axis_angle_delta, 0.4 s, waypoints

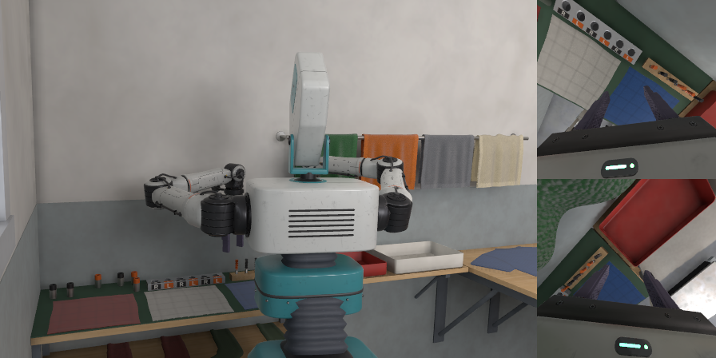R 540 -143 186, 0 0 -100, -66 -75 0, 80. L 481 147 154, 0 0 -100, 78 -63 0, 80. Base. Camera -1208 361 609, 97 -19 -13, -19 -98 2

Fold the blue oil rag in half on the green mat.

right position: 0.3 2.8 -1.5; rotation: 0.00 -0.03 -1.00 12.3; gripper: 6.8
left position: 1.1 0.3 -1.0; rotation: 0.00 -0.02 1.00 15.3; gripper: 6.8
base: 0.0 0.0 0.0
